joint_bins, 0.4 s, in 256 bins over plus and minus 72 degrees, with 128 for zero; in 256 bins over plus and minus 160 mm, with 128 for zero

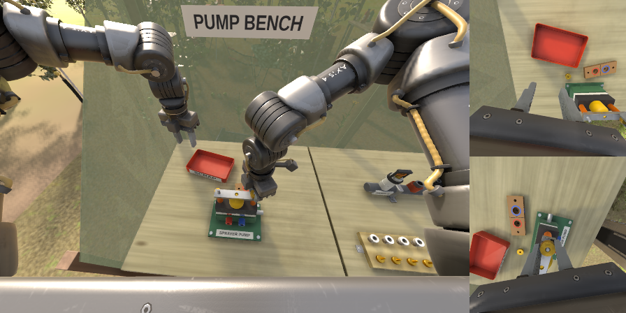R joints 113 5 -109 130 -63 7 -80, 357 -64 193, 0 0 -100, -93 -37 0, 27. L joints 117 21 -115 101 -71 22 149, 527 171 258, 0 0 -100, -33 -94 0, 46. Torso joints 778. Base. Head 0 50. Camera 127 0 649, 64 0 -77, 0 -100 0

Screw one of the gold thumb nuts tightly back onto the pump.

127 128 129 128 127 128 213 0 128 128 128 128 128 128 128 106 128 128 128 128 128 128
